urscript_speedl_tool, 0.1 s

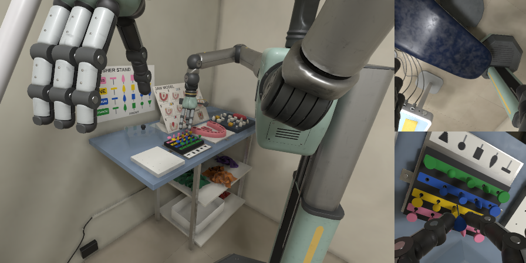R -18 391 1028, -1 99 -11, -18 -11 -98, 8, tips 0 -15 144, 23 91 139, 0 11 146, -23 83 142. L -96 63 249, 0 100 0, 25 0 97, 126, tips 0 76 145, 23 -74 147, 0 -74 147, -23 -74 147. Base. Camera 520, 3 39 92, 100 -7 0

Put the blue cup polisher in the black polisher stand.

speedl(in_tool([0.108, -0.132, 0.077, 0.00, 0.00, 0.00]), a=5) # right
rq_move(255) # right
set_thumb([0.000, 0.000, 0.000]) # right
set_index([0.000, 0.000, 0.000]) # right
set_middle([0.000, 0.000, 0.000]) # right
set_ring([0.000, 0.000, 0.000]) # right
speedl(in_tool([0.000, 0.000, 0.000, 0.00, 0.00, 0.00]), a=5) # left
rq_move(0) # left
set_thumb([0.000, 0.000, 0.000]) # left
set_index([0.000, 0.000, 0.000]) # left
set_middle([0.000, 0.000, 0.000]) # left
set_ring([0.000, 0.000, 0.000]) # left
set_base([0.000, 0.000, 0.00])
